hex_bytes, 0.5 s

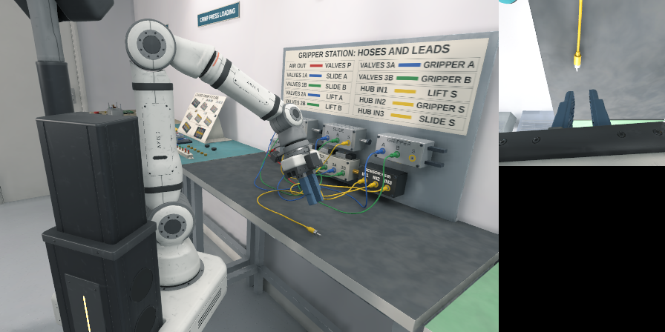R 177 312 728, 35 87 -36, 71 0 70, 21. Base. Camera 408, 1 30 95, 100 -2 0

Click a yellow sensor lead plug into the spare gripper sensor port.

9387C59E88DA7FD969CF9800800800
